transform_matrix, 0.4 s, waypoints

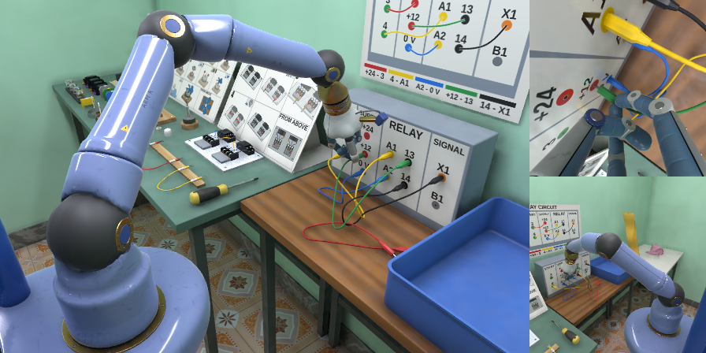R 683 48 114, 39 -4 -92, -91 10 -39, 13, tips 0 28 102, 7 1 143, -8 1 142. Base. Camera -34 -523 582, 53 68 -50, 78 -62 -2
matrix: -0.108 -0.915 0.389 0.683 -0.994 0.099 -0.043 0.048 0.001 -0.391 -0.920 0.114; gripper: 0.013; thumb: 0.000 0.028 0.102; index: 0.007 0.001 0.143; middle: -0.008 0.001 0.142
base: 0.000 0.000 0.000

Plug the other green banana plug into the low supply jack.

matrix: -0.108 -0.914 0.392 0.691 -0.994 0.099 -0.043 0.048 0.001 -0.394 -0.919 0.115; index: -0.008 -0.002 0.134; middle: 0.007 -0.002 0.133
